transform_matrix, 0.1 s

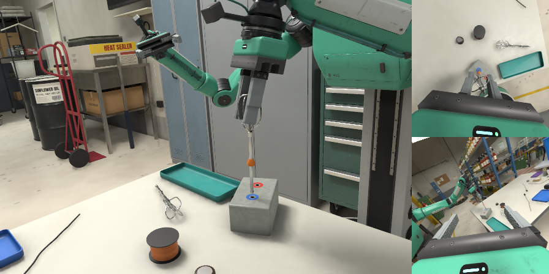R 619 -345 331, 30 95 -7, 91 -31 -27, 110. L 728 138 210, 25 -9 -96, -36 -93 -1, 30. Camera 1069 521 329, -53 -79 -29, -81 58 -9
right matrix: 0.282 0.910 0.305 0.619 -0.021 -0.312 0.950 -0.345 0.959 -0.274 -0.069 0.331; gripper: 0.110
left matrix: 0.900 -0.356 0.250 0.728 -0.346 -0.934 -0.085 0.138 0.264 -0.009 -0.964 0.210; gripper: 0.030

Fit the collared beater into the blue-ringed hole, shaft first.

right matrix: 0.281 0.910 0.305 0.618 -0.020 -0.312 0.950 -0.345 0.959 -0.273 -0.070 0.331
left matrix: 0.900 -0.356 0.250 0.727 -0.346 -0.934 -0.085 0.138 0.264 -0.010 -0.964 0.204; gripper: 0.001
